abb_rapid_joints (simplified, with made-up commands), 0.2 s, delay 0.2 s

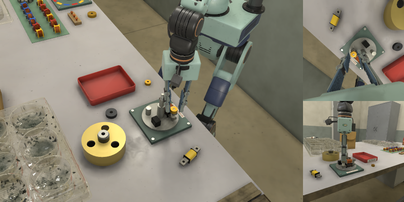R joints -32 34 -18 103 15 45 146, 498 150 88, 0 1 -100, 64 -77 -1, 29. Torso joints 319. Base. Camera 1084 451 755, -59 -39 -71, -59 80 5
MoveAbsJ [-31.5,34.2,-18.0,103.2,14.8,44.8,146.2], v10, fine, tool0;
g_MoveTo 28.5;
Set_torso [318.9];
Set_base [0.0,0.0,0.0];

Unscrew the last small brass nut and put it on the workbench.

MoveAbsJ [-33.8,34.6,-20.9,103.1,16.9,45.5,161.7], v60, fine, tool0;
g_MoveTo 12.6;
Set_base [0.0,-0.1,0.0];
